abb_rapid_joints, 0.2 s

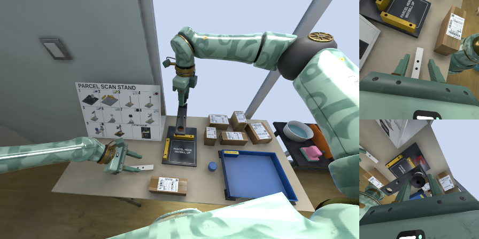R joints 104 25 -98 84 -115 105 -29, 525 -115 255, -1 0 -100, 81 -59 -1, 43. L joints 87 51 -121 112 118 -32 127, 362 125 67, -8 -64 -76, -99 13 0, 49. Torso joints 360. Base. Head -12 49. Camera 134 -15 592, 64 -13 -76, -20 -98 0
T_ROB_R: MoveAbsJ [104.0,24.5,-97.8,83.6,-114.8,104.8,-28.7], vmax, fine, tool0;
T_ROB_R: g_MoveTo 42.8;
T_ROB_L: MoveAbsJ [86.6,51.1,-120.8,111.6,117.7,-32.1,126.6], vmax, fine, tool0;
T_ROB_L: g_MoveTo 48.6;
Set_torso [359.5];
Set_base [0.0,0.0,0.0];
Set_head [-11.6,49.5];

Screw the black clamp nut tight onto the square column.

T_ROB_R: MoveAbsJ [105.9,24.3,-100.6,83.4,-111.7,102.4,-56.3], vmax, fine, tool0;
